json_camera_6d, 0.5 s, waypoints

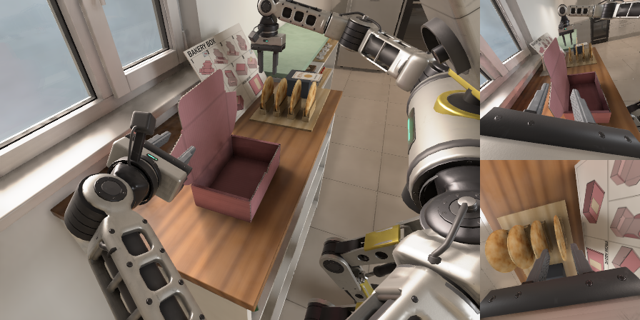R 101 -329 970, 5 78 62, -90 -23 36, 41. L -117 -27 494, 21 -39 90, 86 51 2, 43. Base. Camera 525, -5 -78 -63
{"right": {"position": [0.101, -0.329, 0.970], "rotation": [-0.424, 0.583, -0.693, -0.904, -0.228, 0.361], "gripper": 0.041}, "left": {"position": [-0.117, -0.027, 0.494], "rotation": [0.465, -0.767, -0.442, 0.860, 0.511, 0.018], "gripper": 0.043}, "base": [0.000, 0.000, 0.000]}

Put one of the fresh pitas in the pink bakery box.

{"right": {"position": [0.101, -0.329, 0.970], "rotation": [-0.424, 0.583, -0.693, -0.904, -0.228, 0.361], "gripper": 0.041}, "left": {"position": [-0.147, -0.059, 0.508], "rotation": [-0.052, -0.784, -0.619, 0.917, 0.208, -0.340], "gripper": 0.043}, "base": [0.000, 0.000, 0.000]}
